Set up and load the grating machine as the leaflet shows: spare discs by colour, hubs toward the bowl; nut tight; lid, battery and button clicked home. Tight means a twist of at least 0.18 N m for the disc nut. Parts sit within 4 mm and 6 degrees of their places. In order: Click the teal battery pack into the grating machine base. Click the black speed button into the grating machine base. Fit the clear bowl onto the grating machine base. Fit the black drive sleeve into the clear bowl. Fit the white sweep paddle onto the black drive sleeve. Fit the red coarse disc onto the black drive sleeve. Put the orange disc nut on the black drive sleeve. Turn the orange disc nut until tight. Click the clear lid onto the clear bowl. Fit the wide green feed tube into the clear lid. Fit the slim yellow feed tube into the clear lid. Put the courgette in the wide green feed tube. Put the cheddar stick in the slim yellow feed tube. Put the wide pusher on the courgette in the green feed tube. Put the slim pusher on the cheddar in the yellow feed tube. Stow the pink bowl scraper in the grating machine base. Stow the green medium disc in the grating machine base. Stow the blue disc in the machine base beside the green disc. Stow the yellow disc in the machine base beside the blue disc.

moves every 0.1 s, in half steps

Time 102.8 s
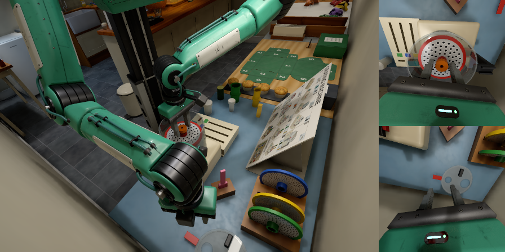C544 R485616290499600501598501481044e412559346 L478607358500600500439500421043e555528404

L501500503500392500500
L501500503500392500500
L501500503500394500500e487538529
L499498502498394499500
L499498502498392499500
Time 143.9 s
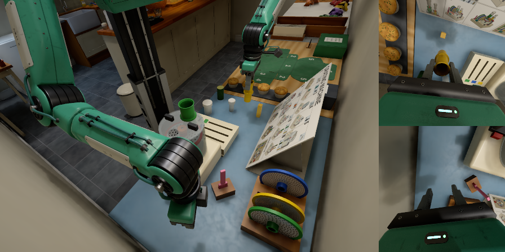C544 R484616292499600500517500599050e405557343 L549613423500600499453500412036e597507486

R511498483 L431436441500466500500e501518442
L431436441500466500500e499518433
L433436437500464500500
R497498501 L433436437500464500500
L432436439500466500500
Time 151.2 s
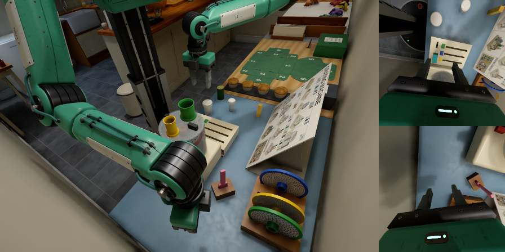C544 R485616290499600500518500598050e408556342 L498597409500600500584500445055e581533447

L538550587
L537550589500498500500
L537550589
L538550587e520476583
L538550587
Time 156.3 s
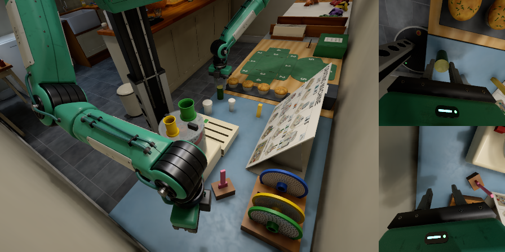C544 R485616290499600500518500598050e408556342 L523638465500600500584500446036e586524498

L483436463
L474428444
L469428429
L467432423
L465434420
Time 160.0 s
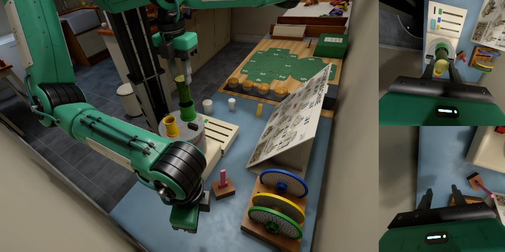C544 R485616290499600500518500598050e408556342 L484566367500600500583500444036e565522410

L501538506e503510511
L501542506e501510510
L501554503
L501564503
L499554502
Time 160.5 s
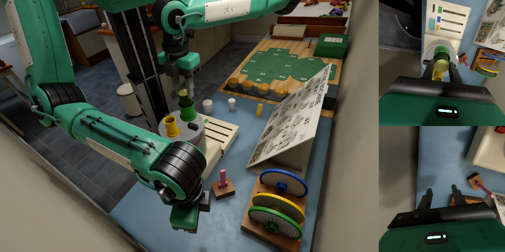C544 R485616290499600500518500598050e408556342 L484580368500600500583500444036e565527413

L498538503
L498518503
L500506504500500500518
L501498503
hold
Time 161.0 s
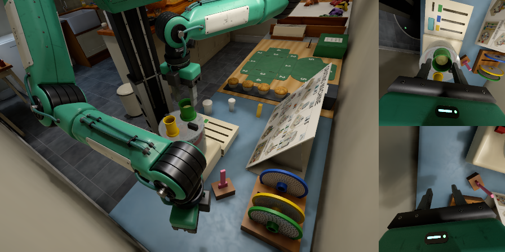C544 R485616290499600500518500598050e408556342 L484585368500600500583500444054e564529414

hold
L501496503
L509480508
L520466517
L540474530500502500500
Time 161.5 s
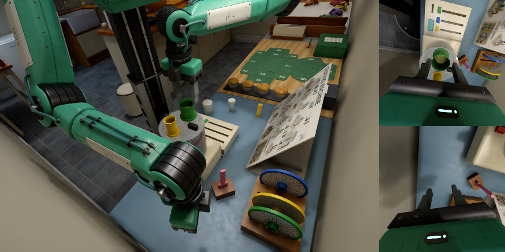C544 R484616290499600500518500598050e408556342 L486582369500600500583500444054e566528415

L560496540500502500497
L576522549
L581542555500500500497
L581552555500502500500e556490589
L581556555500502500497e550488587
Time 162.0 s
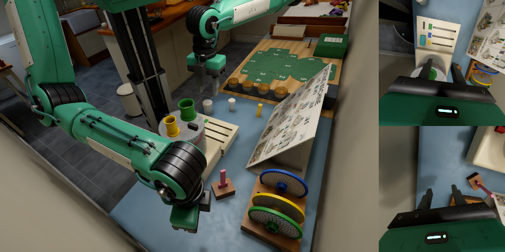C544 R485616290499600500518500598050e408556342 L505588381500600500582500442048e581526434

L581556552e542488587
L580558554500502500497e536488586
L579556551
L580556554500502500497
L581556552
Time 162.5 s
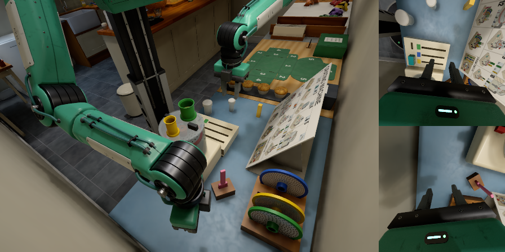C544 R485616290499600500518500598050e408557342 L526604395500600500581500441039e590522457

L580556554500500500497
L578556553
L579556551501502498500e511480554
L579556551e508480547
L579554551e507482546
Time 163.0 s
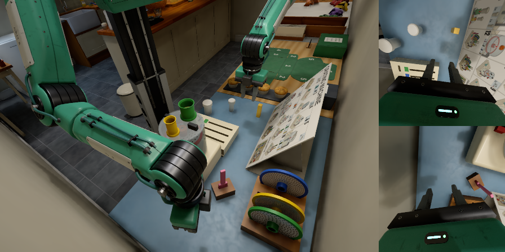C544 R485616290499600500518500598050e408556342 L548619408500600501580500440036e593517474

L576552549e504488543
L568548546500502500497e503490530
L551538536
L535524524
L517510511
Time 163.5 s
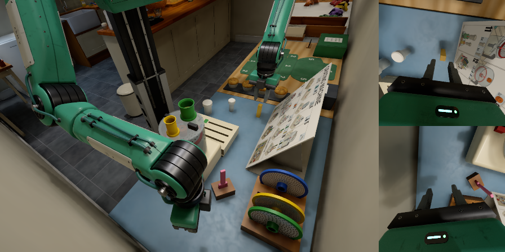C544 R485616290499600500518501598050e408556342 L564631419500600501579500439033e594515482

hold
hold
L497498501
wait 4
L496498500
hold
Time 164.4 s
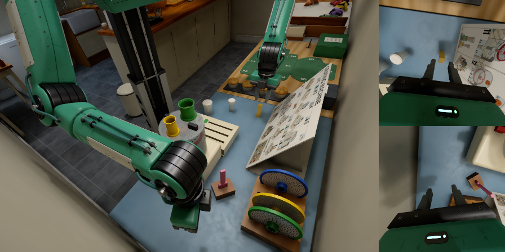C544 R485616290499600500518500598050e408557342 L565631419500600501579500439033e594515483

hold
hold
L498518499498498499500
L497538498
L496542500
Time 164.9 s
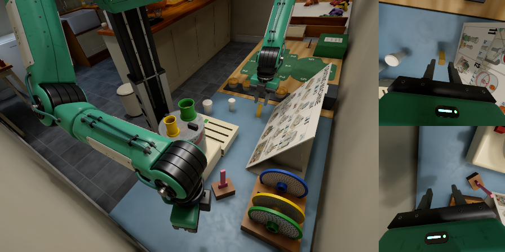C544 R485616290499600500518501598050e408557342 L564637419500600500580500440033e593517481

L497532501
L497518501
hold
L499498502
L499498502500500500497
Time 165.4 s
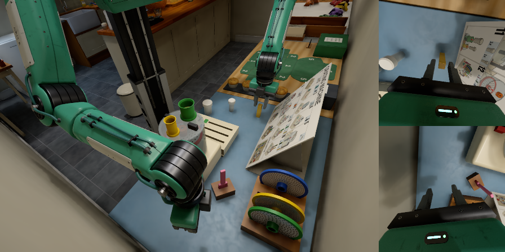C544 R485616290499600500518501598050e408557342 L564640419500600500580500440033e592520480

L500498500500500500496
hold
L497498501500500500497
hold
L497498501500500500497
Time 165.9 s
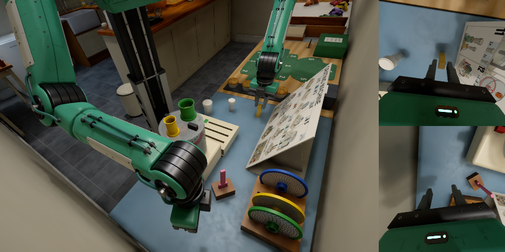C544 R485616290499600500518500598050e408557342 L564640419500600500580500440023e592520480

hold
L497498501500500500497
hold
L497498501500500500497
hold
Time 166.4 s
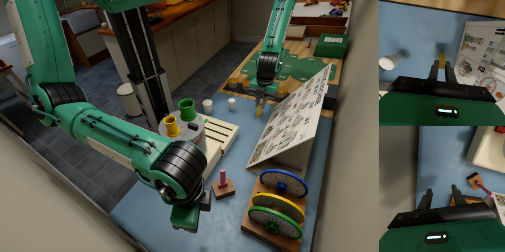C544 R485616290499600500518500598050e408557342 L564640419500600500580500440017e592520480

L499498502500500500497
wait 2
L497494501
L494474494
L488452485
L474440465
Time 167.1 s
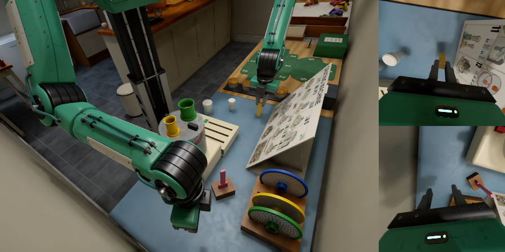C544 R485616290499600500518500598050e408556342 L564635417500600500580500440016e593518481

L462436448
L451436435500498500500e503498453
L447438430e502500443
L443440429
L440440430
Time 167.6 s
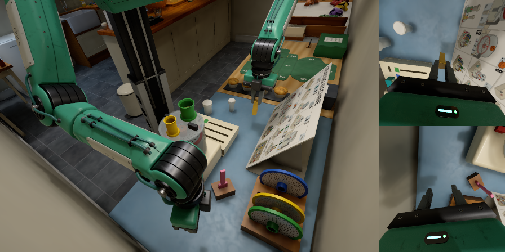C544 R485616290499600500518500598050e408557342 L552619401500600500581500441016e593517470

L438440433
L437440435
L433440437500498500500
L432442439e485502422
L431442441
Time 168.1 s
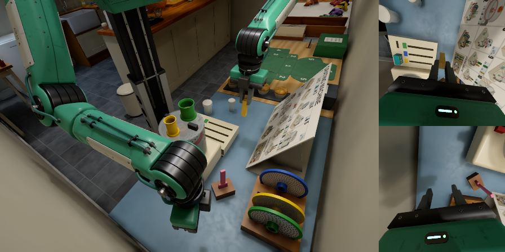C544 R485616290499600500518501598050e408557342 L535604383500600500581500442016e590519452

L429440444
L427440448
L426440449498498499500
L424442451
L422440454e462492418
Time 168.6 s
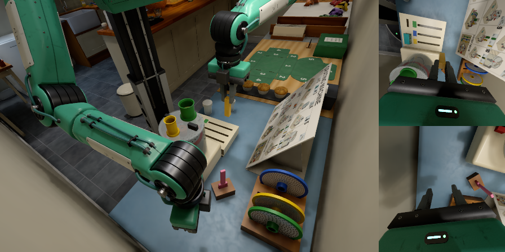C544 R485616290499600500518500598050e408557342 L516588369500600499582499442016e583520432

L421442456
L420440458
L417442463
L416440465
L417442467500498500500
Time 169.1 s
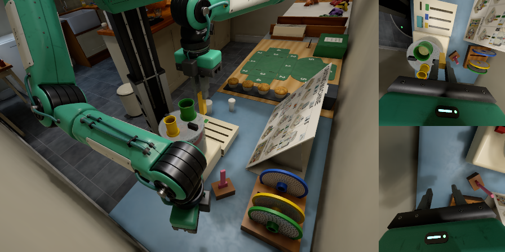C544 R485616290499600500518500598050e408557342 L495573357500600500582499442016e570517411

L416446469
L414460472
L416476476e436490444
L435492483
L457504490
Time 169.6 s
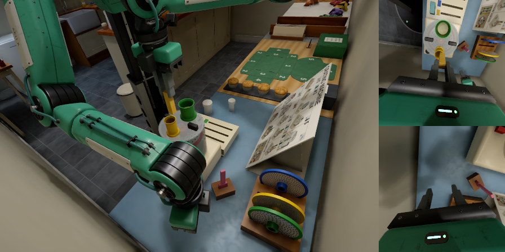C544 R484616290499600500518500598050e408556342 L473564350501600500582500443016e554515396

L480506497
hold
L501498503
hold
hold
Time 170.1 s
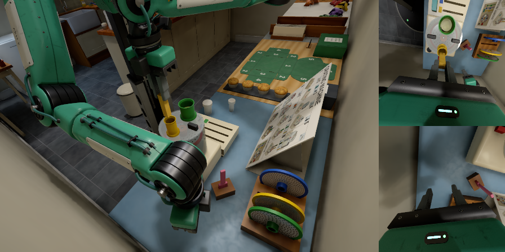C544 R485616290499600500518500598050e408556342 L471565349500600500582500443016e552516394

hold
L501498506
L503498507
hold
hold
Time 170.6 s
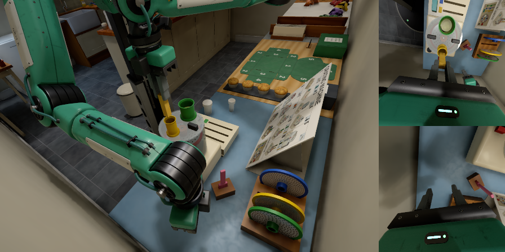C544 R484616290499600500518500598050e408556342 L471565349500600500582500443016e552516394

hold
L501514503500498500500
L502530501
L503540502
L502542504
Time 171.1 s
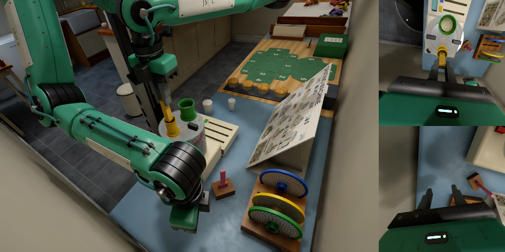C544 R484616290499600500518500598050e408556342 L471571349500600500583500444016e551518396

L501552503
L500562504
L501554503
L501538503
L501518503
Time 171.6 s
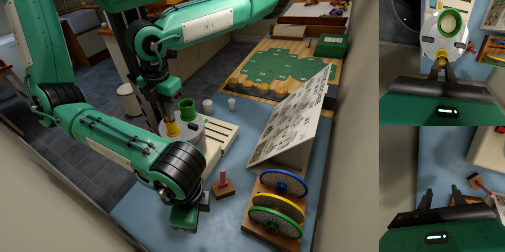C544 R484616290499600500518500598050e408556342 L471584349500600500583500444016e550524398

L500504504500500500518
L501498503
hold
hold
L501494506
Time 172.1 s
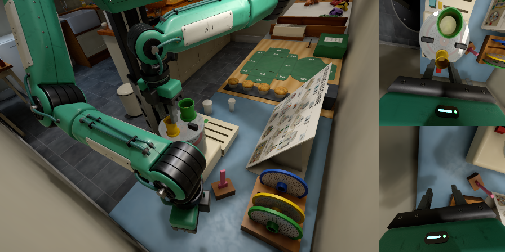C544 R484616290499600500518500598050e408556342 L471585349500600500583500444034e550525399

L509480512
L519466523499502502500
L534468544499504502500
L549480565500506500533e561488538
L559494583501506498500e571492553
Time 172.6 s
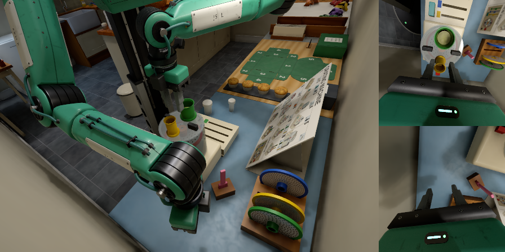C544 R484616290499600500518500598050e408557342 L478580357500600500581500442047e559523404

L563508593500506500500e572496566
L555528593500508500500
L550546590500508500500
L542558587503506499500
L536564586503506499500
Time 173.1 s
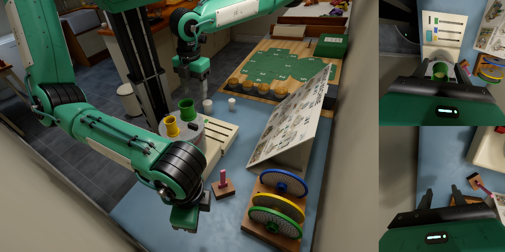C544 R485616290499600500518500598050e408556342 L492588381500600500577500437067e574525422

L532566585500506500500
L531568587500506500500
L527568590500506500500
L523566589500506500500
L520566590500506500500e516512566
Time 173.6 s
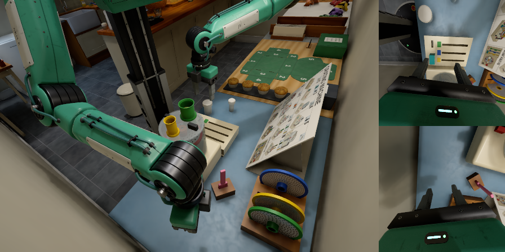C544 R485616290499600500518500598050e408556342 L500606403500600500574500432067e581530443

L517566590500506500500e513510562
L512566592500506500500
L508566590500506500500
L505562588500506500500
L502558581500506500500
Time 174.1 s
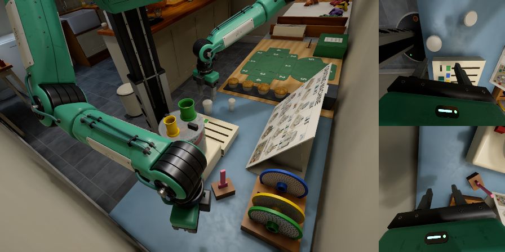C544 R485616290499600500518500598050e408557342 L503624427500600500570500428067e583534460

L500546561
L498532541501502498500
L497514520
L499504506500502500500
hold
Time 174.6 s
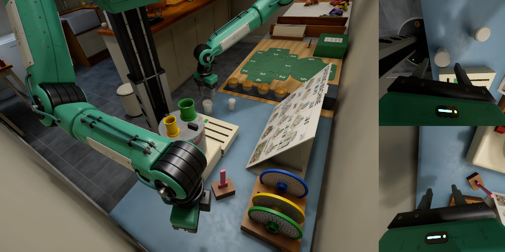C544 R485616290499600500518500598050e408557342 L503631436500600500568500427067e581537466

hold
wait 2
L497498501
L497498498
hold
hold
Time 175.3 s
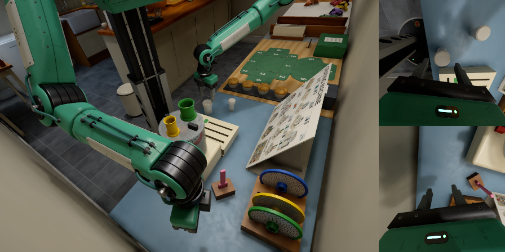C544 R485616290499600500518500598050e408557342 L503631436500600500568500426067e581537465

hold
L499514502
L497532501e492508490
L497542501e487514487
L497544501e486514492
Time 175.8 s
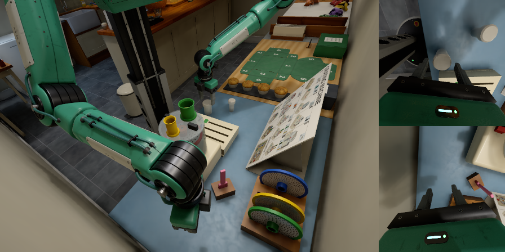C544 R485616290499600500518500598050e408556342 L503638436500600500568500426067e580538464

L499536502e488514497
L499524502e492508497
L499512502
hold
hold
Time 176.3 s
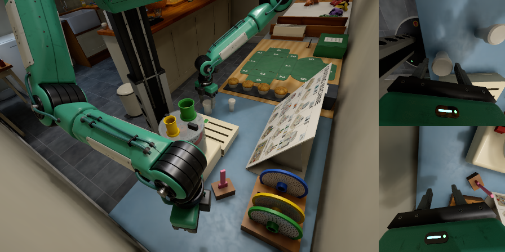C544 R485616290499600500518500598050e408556342 L503643436500600500568500426067e577541464

L499498502500500500460
L499500502500500500460
L499500502500500500460
L499500502500500500490
L498496499500500500490
L498476496498500499490
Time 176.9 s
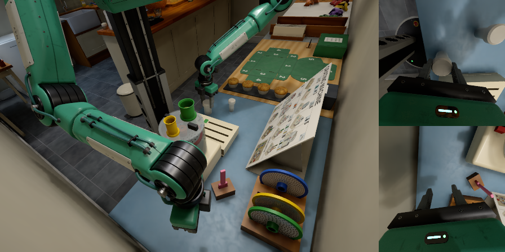C544 R485616290499600500518500598050e408556342 L503642435500600500568500426048e578541464

L500452488
L502432471500500500500
L502420452e522468464
L500416439e519466453
L500418432e515468448
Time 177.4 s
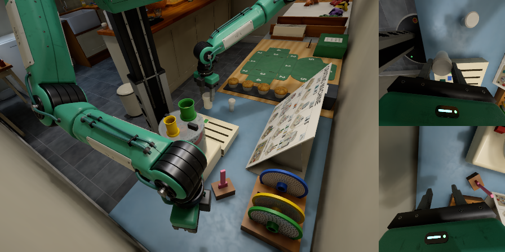C544 R485616290499600500518500598050e408556342 L503623424500600500568500426048e582534458

L496418430500502500500
L494418430
L490418433
L487420433
L484420431
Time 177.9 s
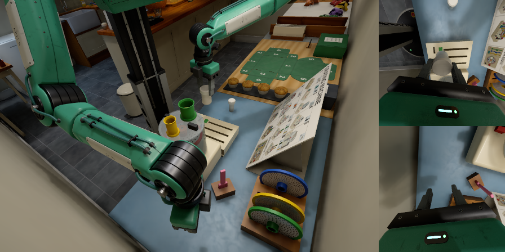C544 R485616290499600500518500598050e408557342 L501602406500600500567500426048e584527444

L484420431501502498500e494466430
L480420434e490464428
L477418434e486466431
L473420437e483468433
L471420437500502500500
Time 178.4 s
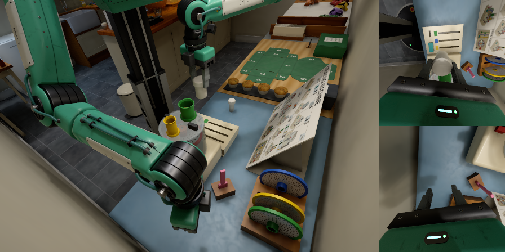C544 R485616290499600500518500598050e408556342 L496581388500600500566500425048e581519426

L466422437
L463428437
L462448436
L460470440
L466492453497502501500
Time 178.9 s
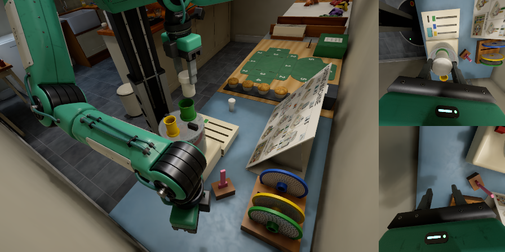C544 R485616290499600500518500598050e408556342 L486567371500600501566500425048e572512409

L475504468
L488506485
L496502495500500500500
L501500503
hold
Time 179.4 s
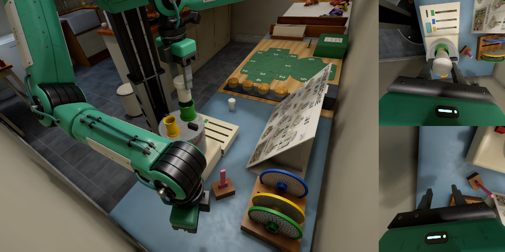C544 R485616290499600500518500598050e408556342 L484568367500600500565500424048e568513406

hold
hold
hold
L501498506
hold
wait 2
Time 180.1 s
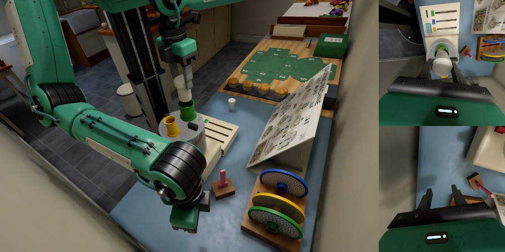C544 R485616290499600500518500598050e408556342 L484568368500600500565500424048e568513406

L499514502
L499528502
L498538503
L501538503499500502500
L501536503
